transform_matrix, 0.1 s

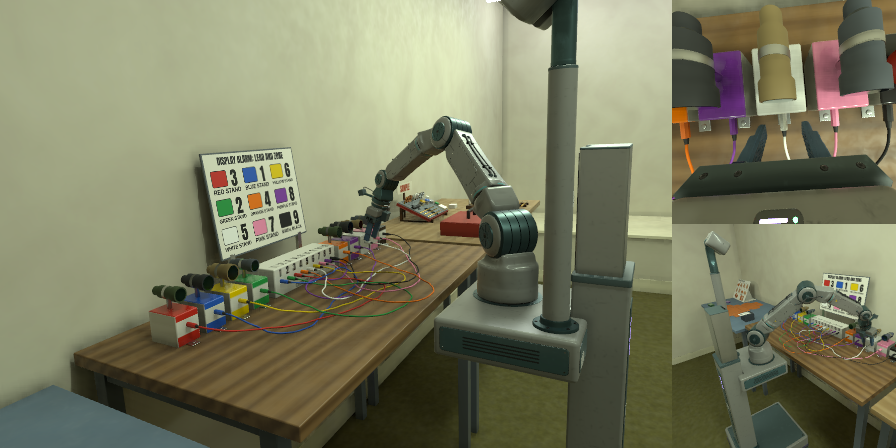R 640 -328 70, 34 2 -94, 4 -100 0, 49. Base. Camera -230 1176 440, 55 -81 -18, -83 -55 -5
matrix: 0.940 0.044 0.337 0.640 0.040 -0.999 0.020 -0.328 0.338 -0.005 -0.941 0.070; gripper: 0.049
base: 0.000 0.000 0.000

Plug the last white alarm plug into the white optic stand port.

matrix: 0.941 0.045 0.337 0.613 0.041 -0.999 0.020 -0.328 0.337 -0.005 -0.941 0.114
